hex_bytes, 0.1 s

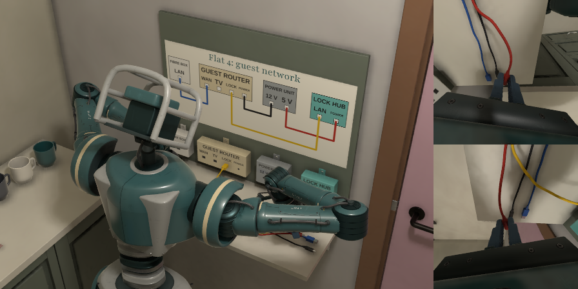R 222 1202 1271, 31 95 -7, 20 1 98, 11. L -242 1202 1555, -20 95 24, -78 0 -63, 11. Base. Camera 1284, -1 56 83, 100 2 0

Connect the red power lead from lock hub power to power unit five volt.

8038207817C6805732FFC88F79C7538417FB8CBFFF800800800
